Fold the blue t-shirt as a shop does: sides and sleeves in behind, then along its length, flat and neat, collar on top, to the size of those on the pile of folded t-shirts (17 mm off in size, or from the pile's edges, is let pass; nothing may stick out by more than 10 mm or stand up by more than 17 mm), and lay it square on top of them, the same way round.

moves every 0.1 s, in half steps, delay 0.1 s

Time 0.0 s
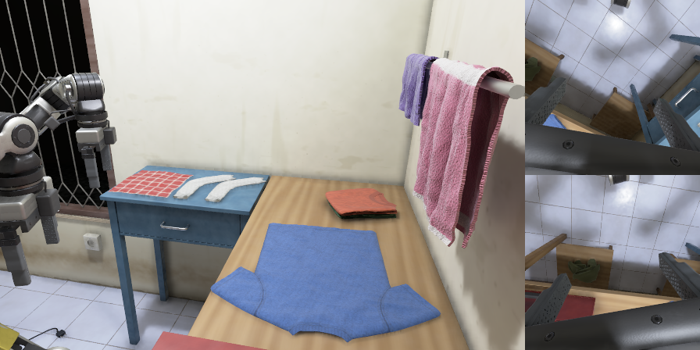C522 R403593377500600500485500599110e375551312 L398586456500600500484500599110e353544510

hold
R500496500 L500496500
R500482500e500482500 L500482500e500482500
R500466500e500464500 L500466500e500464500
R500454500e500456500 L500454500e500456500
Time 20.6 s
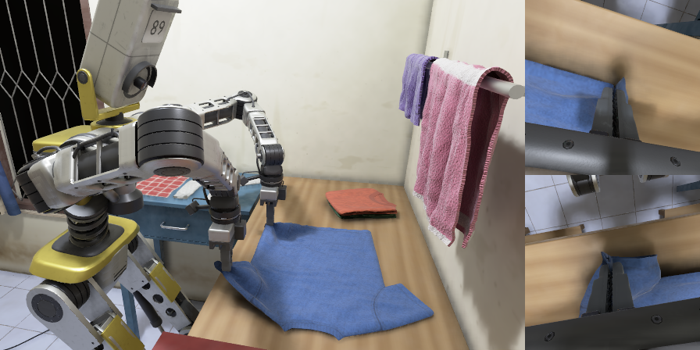C522 R475633428500600500516500599003e466538368 L503637492500600500516500599003e481558556

R458512506500500503500 L470506505
R461512506 L470504505
R463510506 L470504505
R465510505e506496520 L470504505
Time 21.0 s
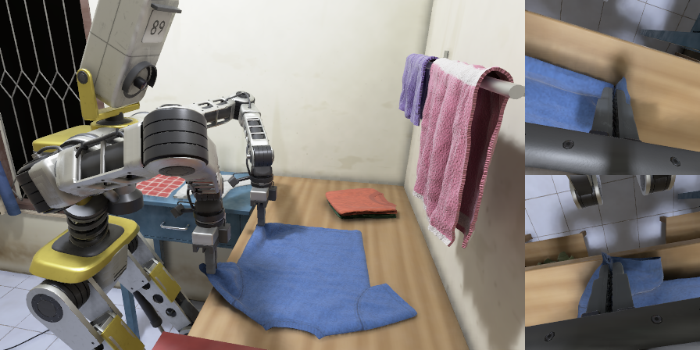C522 R466635429499600500516501599003e467539370 L496638493500600500516500599003e479559559

R465510505500500500500e507496518 L473504505
R470508505 L473502505
R475506503 L473502505
R477504503 L473502505
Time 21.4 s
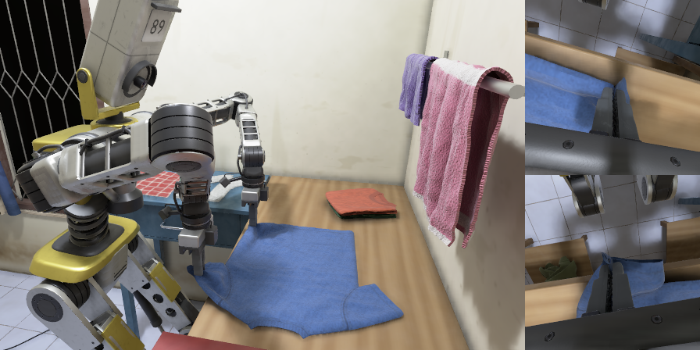C522 R459637430500600500516500599003e468539374 L490639494500600500516500599003e477560561

R482504505 L473502505
R486504503 L475502503
R490502502 L477500503
L486500503
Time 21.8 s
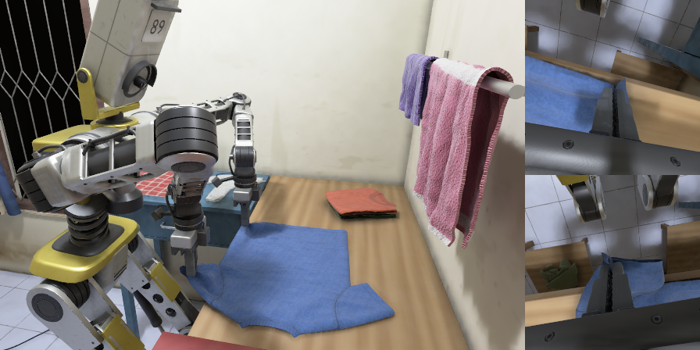C522 R455638431500600500516500599003e469540376 L484640495500600500516500599003e475561562

hold
hold
hold
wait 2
R511480497500500508500 L503494500503500511500
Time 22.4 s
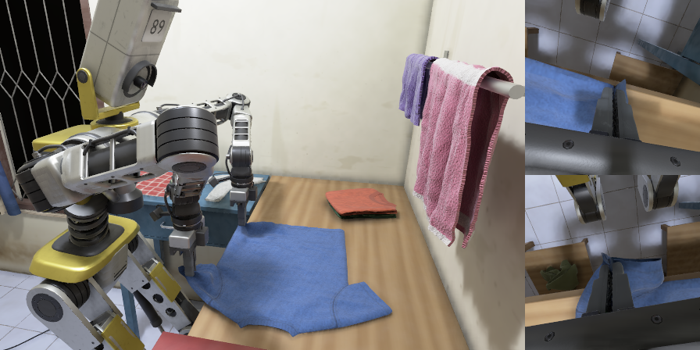C522 R454638431499600500516500599003e470540376 L482640495500600500516500599003e475561563

R521460495502500516500 L506486500505500521500
R527456495503500520500 L510484498505500524500e517482483
R528458497503500520500 L510486498503500525500
R531462497503500520500 L511486500503500525500
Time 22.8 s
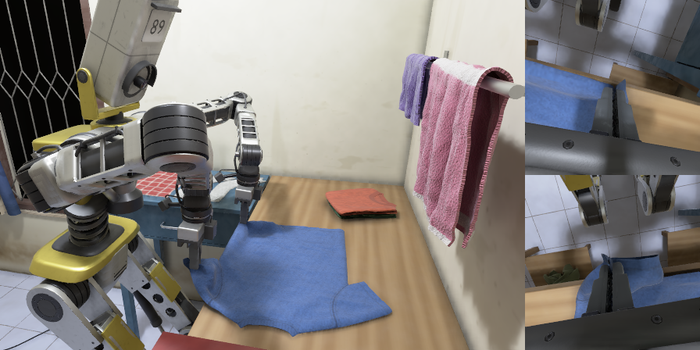C522 R458632430490599501516501599003e466538369 L483637495488599502516500599003e477559560

R531466497503500520500 L513488498505500524500
R532470495505500521500 L514490497505500524500
R534474494503500523500 L514490497505500524500
R537476494503500520500 L516492498503500525500
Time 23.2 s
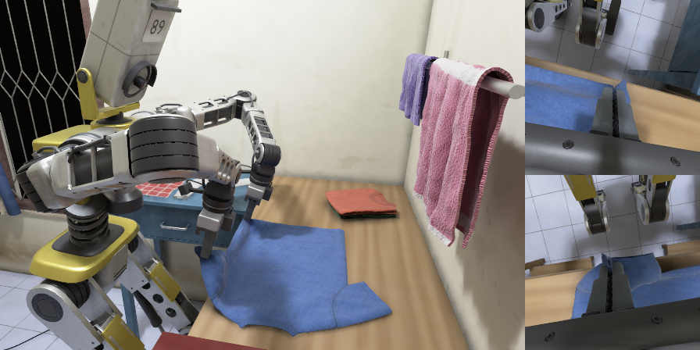C522 R465624429474597504516500599003e464541363 L486634494469595505516500599003e481558556

R537480494503500520500 L518492498503500525500
R542482494503500520500e510514510 L520494497505500524500
R545484493503500520500 L523494497505500524500
R547486492502500518500 L524494498505500527500
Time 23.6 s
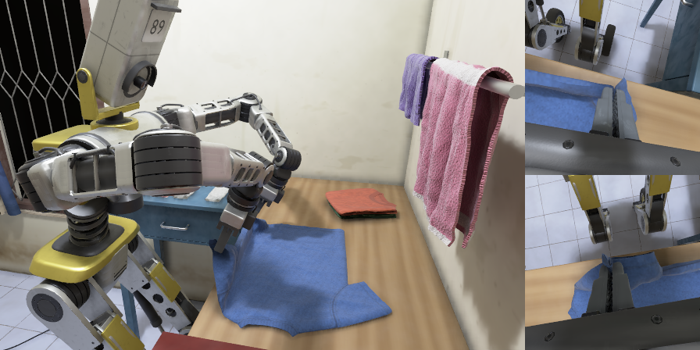C522 R473619428459591507516500599003e466545363 L490633494451587508516500599003e486559550

R548488491502500518500 L525494497505500527500
R552490492503500520500 L527496495505500524500
R549492492503500520500 L527498495503500523500
R530496495 L517500497503500514500
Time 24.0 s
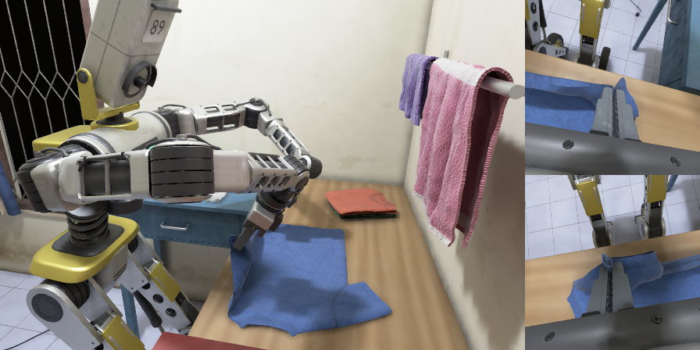C522 R484616426446584509516500599003e470550368 L496631493435575510516500599003e492563541

R510500498500500503500 L504500499501500504500
hold
hold
hold
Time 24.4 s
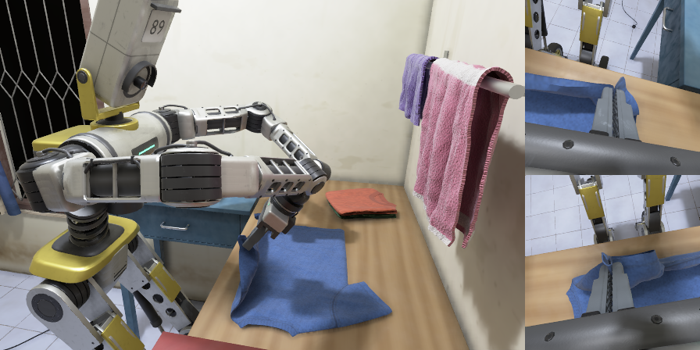C522 R488615425441581509516500599003e471553371 L498631493430571511516500599003e493564537

hold
hold
hold
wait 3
R511508500500500503500 L506504500502500507500
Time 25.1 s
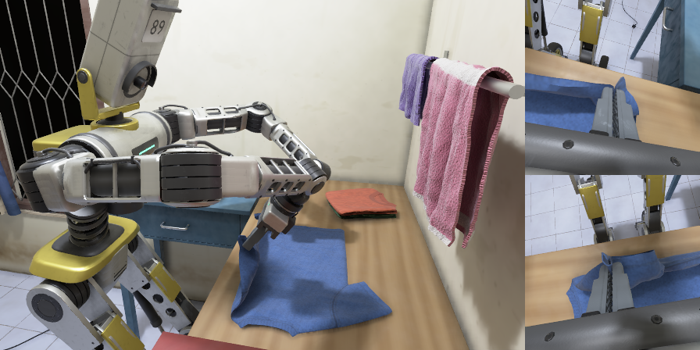C522 R488615425442581509516500599003e471552371 L498631493430571511516500599003e493564537

R523516497500500508500 L510508501502500513500
R527520495502500510500 L511510500503500514500e512512470
R524518495500500508500 L511510500503500514500
R523518497500500508500 L511508500503500514500
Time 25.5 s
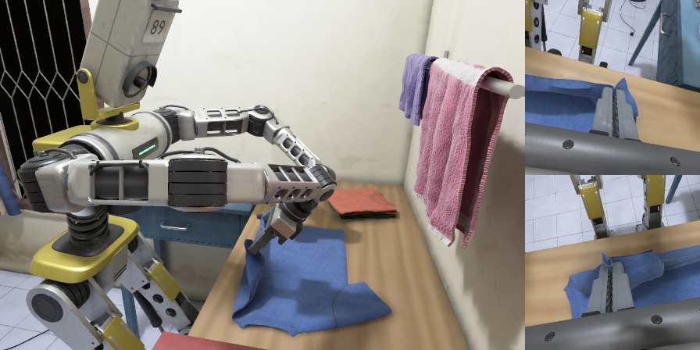C522 R492618425438578510516500599003e473557374 L499633493425565512516500599003e495567533

R524518498502500507500 L510510498502500516500
R525518497503500508500 L510510498503500514500
R524516495500500508500 L508508500502500513500
R513510498500500506500 L506504500
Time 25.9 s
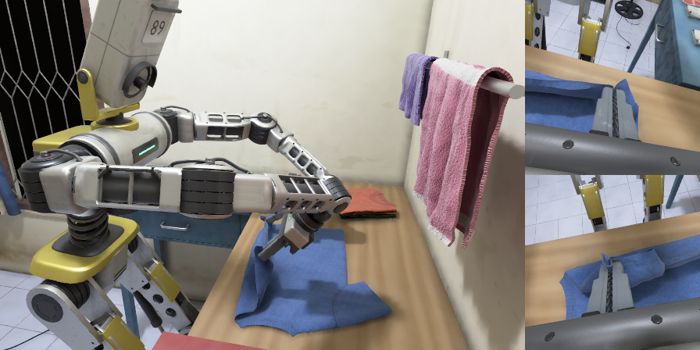C522 R498622424433573511516500599003e476563381 L502635492418556513516500599003e497572526

R503504500 L503502500500500503500
L500500500
hold
hold
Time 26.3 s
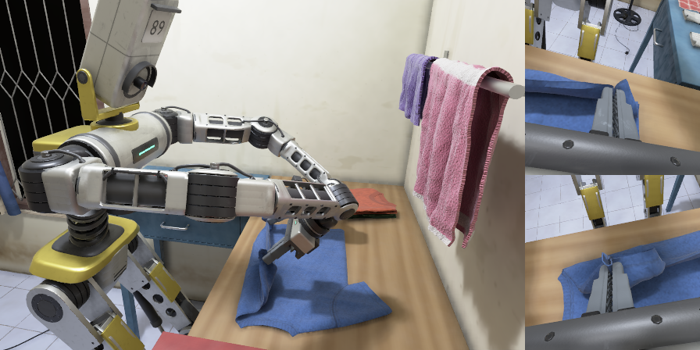C522 R499623424431572511516500599003e476565384 L502635492416553513516500599003e497574524

hold
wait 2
L504502501
L508504500500500500517
L510504498
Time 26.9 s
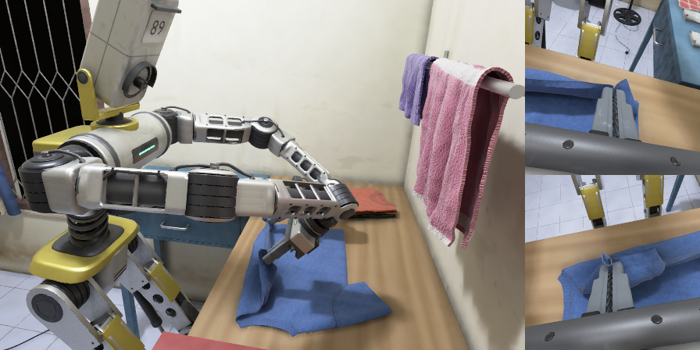C522 R499623424431572511516500599003e476565384 L503636493416553513516500599003e497574524

L511502500500500500526
L511500500
L511498500
L513490498498500493500
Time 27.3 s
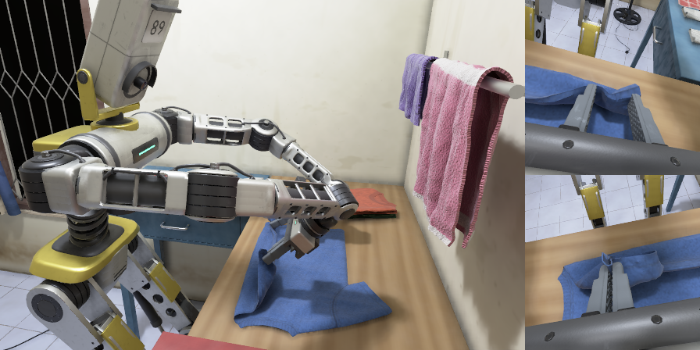C522 R499623424431572511516500599003e476565384 L506636492416553513516500599040e498575522

L514482497498500484500
L520476497497500480500
L523472497497500477500
L524470495495500476500
